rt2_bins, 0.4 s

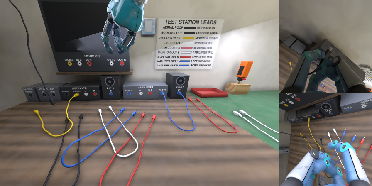R 478 72 1083, 47 45 -76, -55 -52 -66, 0, tips 0 16 97, 15 0 123, 0 -16 72, -15 0 123. L 596 440 1425, 77 4 -64, 64 -2 77, 0, tips 0 -16 97, 10 0 123, 0 16 72, -10 0 123. Base. Head 0 20. Camera 170 0 1059, 94 0 -35, 0 -100 0

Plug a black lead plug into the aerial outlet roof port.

0 128 128 128 128 128 128 255 128 128 128 128 128 128 128 128 128 128 128 128 136 180 126 139 114 136 255 128 128 128 128 128 128 128 128 128 128 128 128 128 128 128 128 128
